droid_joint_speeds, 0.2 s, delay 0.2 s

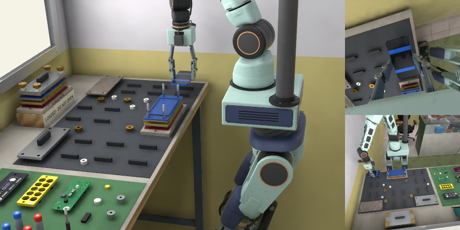R joints 10 25 -34 123 22 37 -151, 335 -254 82, 0 -1 -100, -100 -2 0, 65. Torso joints 394. Base. Camera -194 1584 776, 27 -87 -41, -96 -28 -5

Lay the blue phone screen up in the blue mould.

[-0.59, -0.49, -0.04, 0.30, -0.41, 0.05, 0.81, 0.60, 0.000, 0.000, 0.000, 0.00]
